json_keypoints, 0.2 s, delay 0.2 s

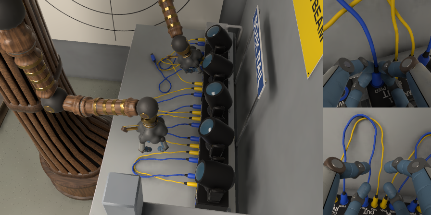R 543 -306 160, 9 1 -100, 57 82 6, 43, tips 0 -31 179, 32 0 179, 1 31 179, -31 0 179. L 705 248 74, 35 31 -88, -66 75 0, 11, tips 0 14 176, 15 -3 176, 8 -17 174, -13 9 172. Base. Camera 631 -955 1391, -5 57 -82, 99 12 2
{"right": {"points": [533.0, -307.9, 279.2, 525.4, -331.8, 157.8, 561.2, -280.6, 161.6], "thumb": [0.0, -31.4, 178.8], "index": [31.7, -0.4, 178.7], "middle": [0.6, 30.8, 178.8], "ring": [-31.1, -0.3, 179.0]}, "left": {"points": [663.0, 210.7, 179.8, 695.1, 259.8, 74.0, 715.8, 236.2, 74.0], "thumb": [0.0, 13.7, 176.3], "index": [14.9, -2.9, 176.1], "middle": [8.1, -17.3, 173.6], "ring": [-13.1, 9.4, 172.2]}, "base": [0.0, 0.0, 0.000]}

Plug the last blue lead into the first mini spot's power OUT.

{"right": {"points": [534.3, -307.9, 278.6, 526.5, -331.9, 157.2, 562.5, -280.5, 161.0], "thumb": [0.0, -30.9, 178.1], "index": [31.6, 0.3, 178.3], "middle": [0.5, 31.2, 178.9], "ring": [-30.9, -0.1, 178.9]}, "left": {"points": [668.9, 212.9, 182.0, 707.5, 257.9, 77.2, 720.7, 242.9, 77.5], "thumb": [0.0, -11.0, 158.4], "index": [-22.1, 0.4, 147.2], "middle": [3.1, 13.0, 151.5], "ring": [14.9, 4.6, 151.2]}, "base": [0.2, -0.1, 0.000]}
